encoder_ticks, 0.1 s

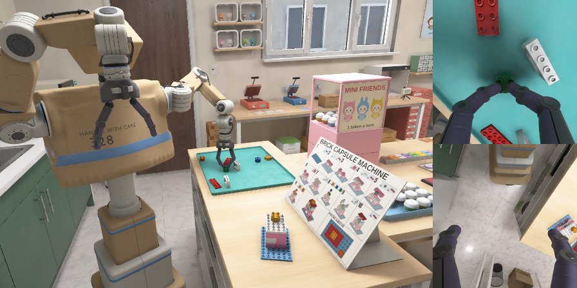R joints 148 -8 -113 71 -85 63 70, 342 -55 418, 0 0 -100, 0 100 0, 126, tips 0 -74 146, 0 74 147. L joints 74 138 -119 121 -49 -8 -75, -35 555 40, 0 0 -100, 78 62 0, 8, tips 0 12 146, 0 -13 147. Torso joints 543. Base. Camera 1036 -278 629, -76 56 -33, 60 80 -4
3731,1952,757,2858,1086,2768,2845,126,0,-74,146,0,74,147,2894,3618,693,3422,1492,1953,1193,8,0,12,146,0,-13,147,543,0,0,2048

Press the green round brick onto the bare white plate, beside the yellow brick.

3731,1951,757,2857,1086,2768,2845,126,0,-74,146,0,74,147,2894,3618,693,3422,1492,1953,1193,0,0,7,146,0,-14,147,543,0,0,2048
